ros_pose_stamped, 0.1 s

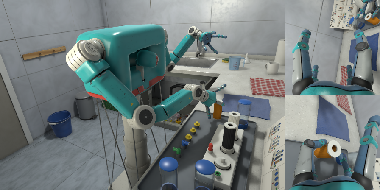R 405 225 103, 38 77 -52, 90 -44 0, 42, tips 0 -28 123, 95 0 110, 0 27 123, -92 0 112. L 299 500 361, 83 -52 -23, -56 -72 -41, 126, tips 0 73 123, 73 0 123, 0 -73 123, -73 0 123. Base. Camera 603 -714 566, -54 74 -40, 82 56 -7
right_pose: {position: {x: 0.4046, y: 0.2248, z: 0.1029}, orientation: {x: -0.741, y: -0.460, z: -0.414, w: 0.259}}
right_gripper: {position: 0.0416}
right_thumb: {thumb_x: 0.0000, thumb_y: -0.0275, thumb_z: 0.1228}
right_index: {index_x: 0.0951, index_y: 0.0000, index_z: 0.1096}
right_middle: {middle_x: 0.0000, middle_y: 0.0275, middle_z: 0.1234}
right_ring: {ring_x: -0.0922, ring_y: 0.0000, ring_z: 0.1120}
left_pose: {position: {x: 0.2988, y: 0.5002, z: 0.3612}, orientation: {x: 0.690, y: -0.373, z: 0.619, w: 0.039}}
left_gripper: {position: 0.1261}
left_thumb: {thumb_x: 0.0000, thumb_y: 0.0727, thumb_z: 0.1231}
left_index: {index_x: 0.0728, index_y: 0.0000, index_z: 0.1231}
left_middle: {middle_x: 0.0000, middle_y: -0.0728, middle_z: 0.1231}
left_ring: {ring_x: -0.0728, ring_y: 0.0000, ring_z: 0.1231}
base: {forward: 0.0000, left: 0.0000, turn_left: 0.000}

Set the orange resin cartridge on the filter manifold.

right_pose: {position: {x: 0.4046, y: 0.2246, z: 0.1033}, orientation: {x: -0.741, y: -0.460, z: -0.414, w: 0.259}}
right_gripper: {position: 0.0231}
right_thumb: {thumb_x: 0.0000, thumb_y: -0.0229, thumb_z: 0.1238}
right_index: {index_x: 0.0961, index_y: 0.0000, index_z: 0.1091}
right_middle: {middle_x: 0.0000, middle_y: 0.0209, middle_z: 0.1234}
right_ring: {ring_x: -0.0961, ring_y: 0.0000, ring_z: 0.1084}
left_pose: {position: {x: 0.2988, y: 0.5002, z: 0.3613}, orientation: {x: 0.689, y: -0.373, z: 0.619, w: 0.039}}
